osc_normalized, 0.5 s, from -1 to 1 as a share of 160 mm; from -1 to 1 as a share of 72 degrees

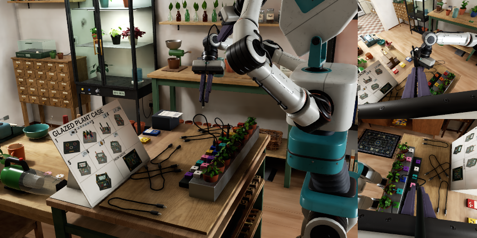R 501 -14 274, -7 53 -84, 100 8 -3, 12. L 411 30 535, 60 -50 -63, -64 -77 1, 4. Base. Camera -57 1386 721, 41 -85 -33, -90 -43 -3

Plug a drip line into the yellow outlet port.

[0.000, 0.000, 0.000, 0.002, 0.003, 0.000, 0.58, 0.000, 0.000, 0.000, 0.000, 0.000, 0.000, 0.99, 0.000, 0.000, 0.000]
